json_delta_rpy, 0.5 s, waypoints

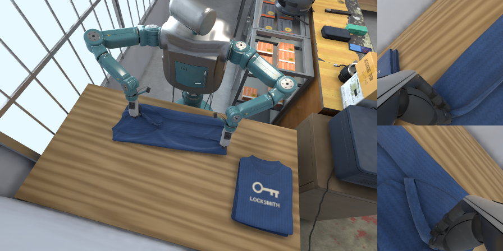R 437 -244 47, -34 -4 -94, 94 10 -34, 0, tips 15 40 125, 22 52 126, 4 49 125. L 486 270 28, -24 -3 -97, -97 -10 24, 0, tips 15 -38 126, 21 -51 126, 5 -51 126. Base. Camera 992 159 1045, -48 -8 -87, -24 97 4

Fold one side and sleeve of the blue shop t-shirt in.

{"right": {"position": {"x": -3.9, "y": -1.0, "z": 0.0}, "thumb": {"thumb_x": 1.0, "thumb_y": -2.0, "thumb_z": -3.0}, "index": {"index_x": -1.0, "index_y": 7.0, "index_z": -1.0}, "middle": {"middle_x": 0.0, "middle_y": 14.0, "middle_z": 0.0}}, "left": {"position": {"x": -3.9, "y": -1.0, "z": 0.0}, "rotation": {"roll": 0.3, "pitch": -0.3, "yaw": 0.1}, "thumb": {"thumb_x": 1.0, "thumb_y": 0.0, "thumb_z": -3.0}, "index": {"index_x": 0.0, "index_y": -9.0, "index_z": 0.0}, "middle": {"middle_x": -1.0, "middle_y": -14.0, "middle_z": -0.1}}, "base": {"forward": 0.4, "left": 0.1, "turn_left": 0.0}}
